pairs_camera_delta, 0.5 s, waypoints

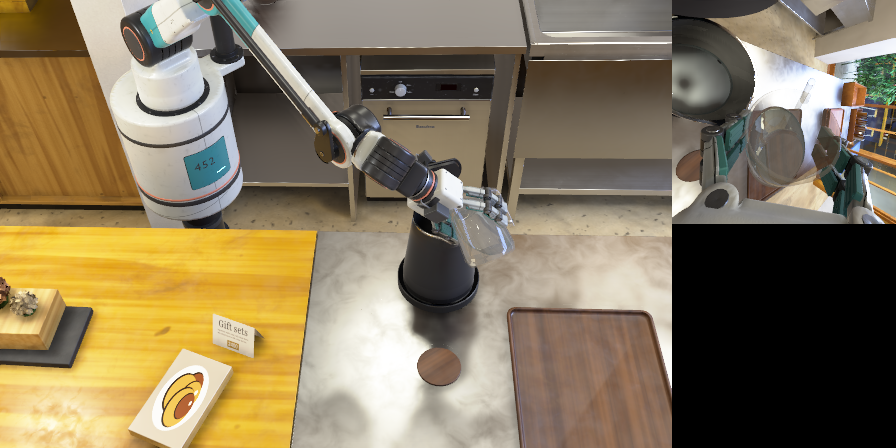R 271 -3 1398, 72 40 57, 69 -31 -66, 93. Camera 1305, -6 -68 -73

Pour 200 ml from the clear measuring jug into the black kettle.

position x=-6 y=-5 z=+0 rotation rx=-3.5 ry=+2.1 rz=-1.8 grip=-14
